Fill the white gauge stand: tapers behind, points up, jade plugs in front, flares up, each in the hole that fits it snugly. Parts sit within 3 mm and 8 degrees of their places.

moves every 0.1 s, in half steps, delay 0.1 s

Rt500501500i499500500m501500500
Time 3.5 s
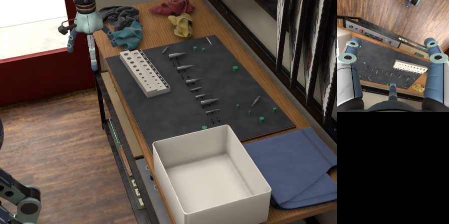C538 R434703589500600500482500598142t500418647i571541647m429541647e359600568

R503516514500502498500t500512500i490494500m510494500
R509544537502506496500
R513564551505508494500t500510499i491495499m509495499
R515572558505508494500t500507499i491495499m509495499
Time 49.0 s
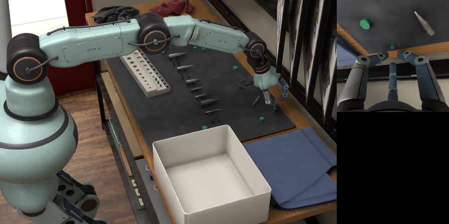C538 R588767605540591503538480591023t500481647i517510647m484510647e482684582

hold
hold
hold
hold
R500516500
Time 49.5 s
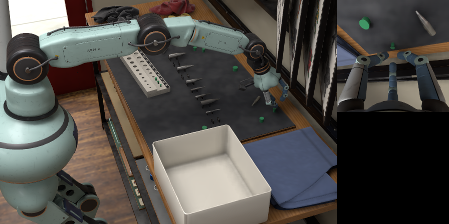C538 R588767605541591503537480591023t500481647i517510647m484510647e482684582

R502530499
R502534499
R502528499
R500520500
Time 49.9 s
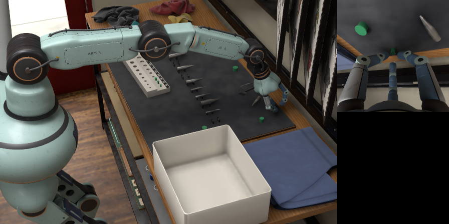C538 R588773605541591503537480591023t500481647i517510647m484510647e482691582

R500512500
hold
hold
Rt500506500i495497500m504497500
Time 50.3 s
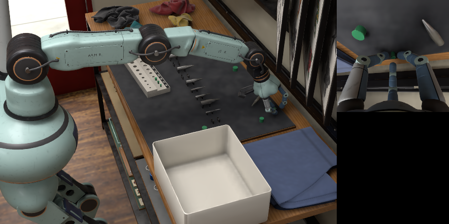C538 R588775605541591503537480591023t500481647i517510647m484510647e482693582

hold
Rt500506500i495497500m505497500
Rt500502499i497498499m502499499
Rt500503498i496497497m504498498
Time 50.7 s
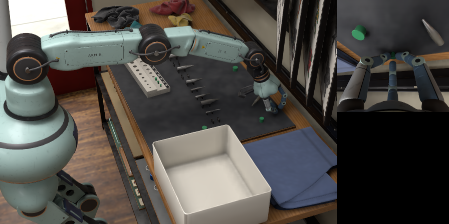C538 R588775605541591503537480591012t500486647i513508647m488507647e482693582

Rt500504498i495496497m504498498
Ri496497498
Ri497498499
Ri498497499
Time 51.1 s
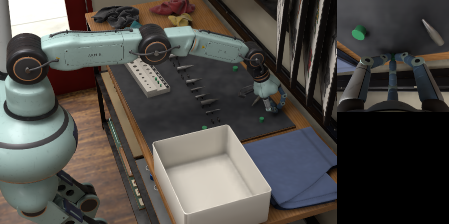C538 R588775605541591503537480591007t500488646i511507646m491505645e482693582

R499498502
R491486504
R478472511500502500500
R454466523
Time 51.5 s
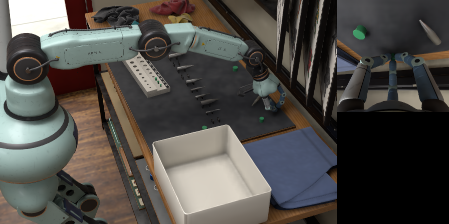C538 R586772606541591503538480590007t500488646i511507646m491505645e482684583

R431468533499502502500
R416470541
R407474545499502504500
R402480546501504504500
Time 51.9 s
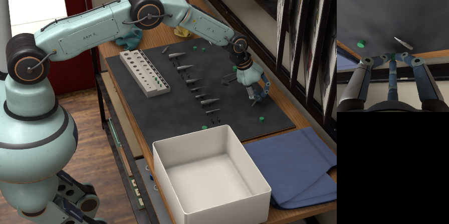C538 R569765614541591503539480590007t500488646i511507646m491505645e475660589

R402482548
R402486546499502504500
R402488548499502504500
R402492548499504504500
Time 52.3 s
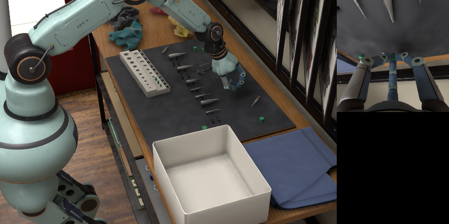C538 R545761626540592502541480589007t500488646i511507646m491505645e466644595

R402494548
R402496548499502504500
R402498548499504504500
R402500548
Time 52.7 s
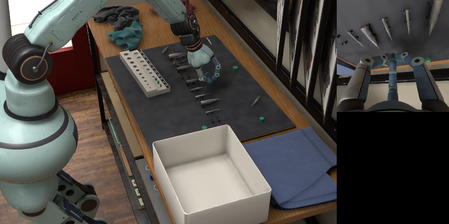C538 R526760635538592501544481588007t500488646i511507646m491505645e457636601

R402500548499502502500
R402504548499502502500
R402506548499504502500
R402510548
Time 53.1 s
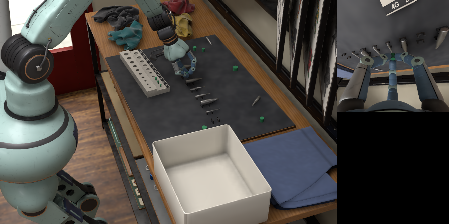C538 R504761646538593500545482587007t500488646i511507646m491505645e447631609

R404514546501502502500
R407516545501502504500
R417518539
R431518533499502502500
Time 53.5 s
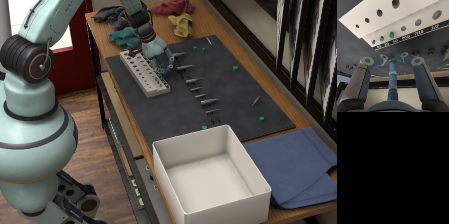C538 R484764655537593499547482587007t500488646i511507646m491505645e439631616

R447518527
R472516513
R491512504
hold
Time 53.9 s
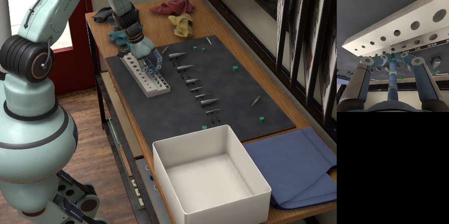C538 R477767659536593499548483586007t500488646i511507646m491505645e436633620

hold
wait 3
R500502500
R496506499501502496500
R494510500502502494500
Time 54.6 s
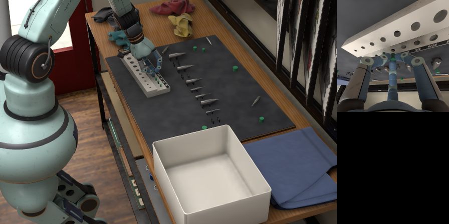C538 R477768659536593499548482586007t500488646i511507646m491505645e436633621

R494510500502500494500
R498508499
R504506499
R506506500
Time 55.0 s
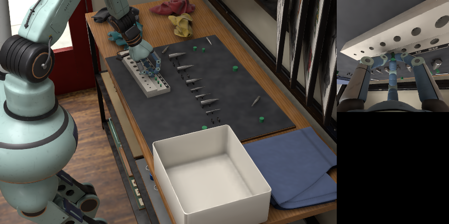C538 R476770658539592500547480586007t500488646i511507646m491505645e436635622

R504504501
R504504501
hold
hold
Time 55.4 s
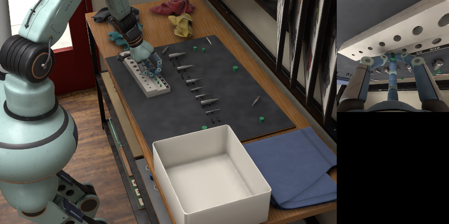C538 R477770659539592500547480586007t500488646i511507646m491505645e436635622

hold
hold
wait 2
R504504501497500503500
R504504501492500508500
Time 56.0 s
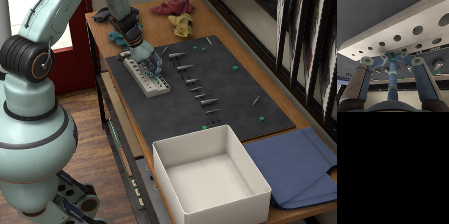C538 R477770659539592499547480586007t500488646i511507646m492505645e437636622

R501504502494500507500
hold
hold
hold
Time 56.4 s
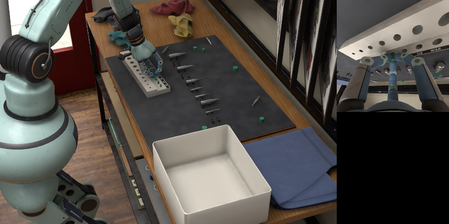C538 R477771659536593496548485586007t500488646i510507646m491505645e437636622

hold
R500500500
hold
hold
hold
